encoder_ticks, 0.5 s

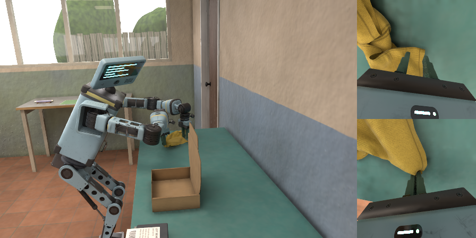R joints 104 21 -81 107 73 -95 55, 456 -31 41, 8 4 -100, 49 -87 0, 3. L joints 110 13 -81 65 -101 92 -103, 616 82 42, 0 0 -100, 44 -90 0, 34. Torso joints 365. Base. Camera 400 -1762 693, 9 96 -27, 99 -10 -3
3237,2282,1129,3271,2877,968,2671,3,3304,2200,1130,2787,893,3100,871,34,365,0,0,2048

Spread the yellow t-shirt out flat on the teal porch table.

3237,2282,1129,3271,2877,968,2672,0,3291,2201,1124,2784,886,3086,869,34,365,0,0,2048
